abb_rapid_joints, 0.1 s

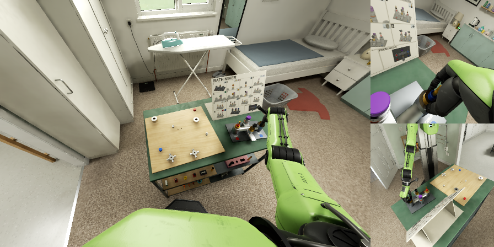R joints 44 24 39 -51 41, 666 -462 84, 10 8 -99, 64 -77 0, 14, tips 9 25 125, 20 62 126, 7 45 69, -10 41 62. Torso joints 786. Base. Camera 124 6 734, 60 5 -80, 9 -100 0
MoveAbsJ [43.6,24.1,39.3,-51.5,40.7], vmax, fine, tool0;
g_MoveTo 13.5;
Set_thumb [9.3,25.2,124.6];
Set_index [19.8,62.4,125.7];
Set_middle [6.6,45.0,68.7];
Set_ring [-9.9,41.3,61.5];
Set_torso [786.4];
Set_base [0.0,0.0,0.0];

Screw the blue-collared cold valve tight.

MoveAbsJ [43.6,24.1,39.6,-51.7,40.8], vmax, fine, tool0;
g_MoveTo 0.0;
Set_thumb [19.3,41.2,120.6];
Set_index [17.3,49.6,121.8];
Set_middle [6.6,45.0,67.9];
Set_ring [-9.9,41.3,61.6];
